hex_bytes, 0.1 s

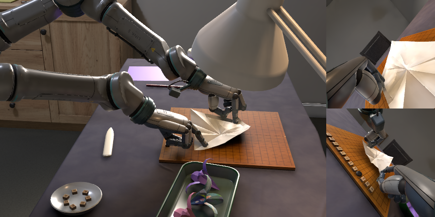R 41 511 860, 22 97 -6, 97 -21 14, 0, tips 33 78 94, 29 110 116, 5 29 74, -8 26 69, -19 29 64. L 189 493 1006, 38 93 1, -87 35 34, 0, tips 21 -45 80, 18 -50 119, 6 -36 87, -8 -31 78, -19 -32 71. Camera 1255, 0 42 91, 100 0 0

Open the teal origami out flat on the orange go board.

800800800800800800FFF8008008007F47FC7F28008008008008008008008008007E07F7807800800800FFF800800800800800800800800800800800800800800800
